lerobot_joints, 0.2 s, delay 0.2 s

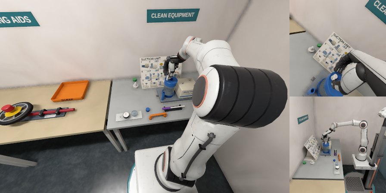R joints 21 4 101 10 52 -53, 629 -127 242, 0 0 -100, 99 12 0, 35, tips 21 39 177, 33 93 178, 8 97 178, -15 59 83, -32 58 75. Torso joints 465. Base. Camera 19 145 691, 67 -9 -74, -14 -99 0
{"j1.pos": 20.5, "j2.pos": 3.6, "j3.pos": 100.6, "j4.pos": 9.5, "j5.pos": 51.8, "j6.pos": -53.2, "grip.pos": 25, "thumb_x.pos": 20.7, "thumb_y.pos": 39.0, "thumb_z.pos": 176.6, "index_x.pos": 33.4, "index_y.pos": 92.9, "index_z.pos": 177.8, "middle_x.pos": 8.4, "middle_y.pos": 97.0, "middle_z.pos": 177.9, "ring_x.pos": -14.5, "ring_y.pos": 59.5, "ring_z.pos": 82.6, "little_x.pos": -31.5, "little_y.pos": 57.7, "little_z.pos": 74.9, "t1.pos": 465.1, "forward.pos": 0.0, "left.pos": 0.0, "turn_left.pos": 0.0}

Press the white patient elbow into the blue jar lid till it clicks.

{"j1.pos": 19.4, "j2.pos": 8.0, "j3.pos": 94.5, "j4.pos": 7.6, "j5.pos": 53.3, "j6.pos": -51.2, "grip.pos": 25, "thumb_x.pos": 21.1, "thumb_y.pos": 39.1, "thumb_z.pos": 176.6, "index_x.pos": 33.4, "index_y.pos": 94.0, "index_z.pos": 177.8, "middle_x.pos": 9.2, "middle_y.pos": 94.5, "middle_z.pos": 177.9, "ring_x.pos": -14.5, "ring_y.pos": 57.3, "ring_z.pos": 92.8, "little_x.pos": -30.1, "little_y.pos": 55.6, "little_z.pos": 84.7, "t1.pos": 465.1, "forward.pos": -0.1, "left.pos": 0.0, "turn_left.pos": 0.0}
